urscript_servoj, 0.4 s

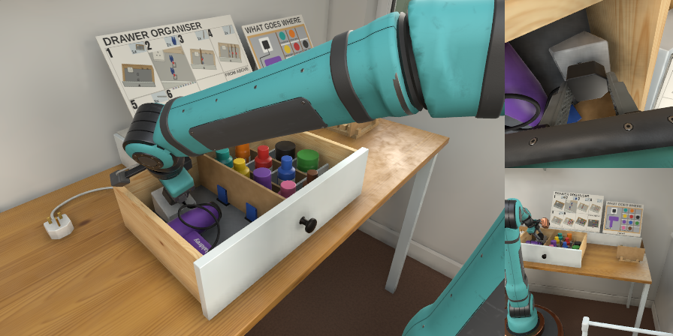R joints -45 -14 127 -34 48 130, 488 294 88, 55 -3 -83, 77 41 49, 47. Base. Camera -120 281 500, 82 -22 -53, -29 -96 -4
servoj([-0.7802, -0.2371, 2.2105, -0.5872, 0.8394, 2.2680])
rq_move(146)
set_base([0.000, 0.000, 0.0000])

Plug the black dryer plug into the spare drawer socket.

servoj([-0.7734, -0.2106, 2.2186, -0.6031, 0.8103, 2.2876])
rq_move(168)
set_base([0.000, 0.000, -0.0001])
